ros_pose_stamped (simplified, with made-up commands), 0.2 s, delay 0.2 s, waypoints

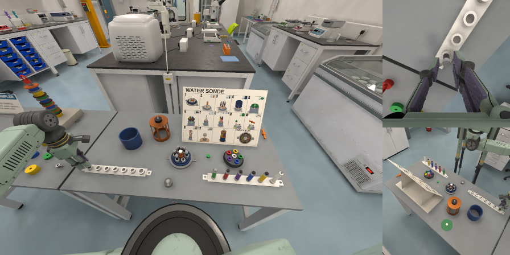R 637 377 66, 0 1 -100, -98 -20 0, 26. Base. Camera 235 -20 581, 68 -17 -71, -24 -97 0
pose: {position: {x: 0.6374, y: 0.3775, z: 0.0656}, orientation: {x: -0.776, y: 0.631, z: 0.002, w: 0.003}}
gripper: {position: 0.0257}
base: {forward: 0.0000, left: 0.0000, turn_left: 0.000}

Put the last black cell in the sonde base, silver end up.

pose: {position: {x: 0.6372, y: 0.3775, z: 0.0629}, orientation: {x: -0.775, y: 0.631, z: 0.002, w: 0.004}}
base: {forward: 0.0002, left: -0.0006, turn_left: 0.000}
